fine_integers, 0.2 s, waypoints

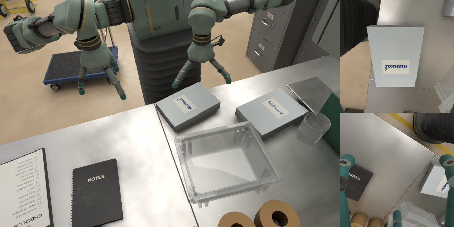R 429 -299 226, 0 0 -100, 0 100 0, 142, tips 0 -82 147, 71 41 147, -71 41 147. L 422 29 148, 2 -2 -100, 70 71 0, 142, tips 0 109 127, 96 -56 128, -96 -55 129. Camera 1024 -229 717, -63 14 -76, 29 95 -7
42871,-29918,22641,1,-31394,-20,14210,0,-8180,14669,7068,4079,14675,-7068,4080,14675,42202,2903,14842,11832,28781,-216,14210,0,10924,12727,9606,-5558,12822,-9600,-5538,12878

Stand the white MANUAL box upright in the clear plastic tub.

42858,-29923,22649,3,-31406,-11,14210,0,-8180,14669,7068,4079,14675,-7067,4080,14675,42737,709,15020,18011,25386,-51,14210,0,10885,12750,9598,-5556,12831,-9593,-5534,12887
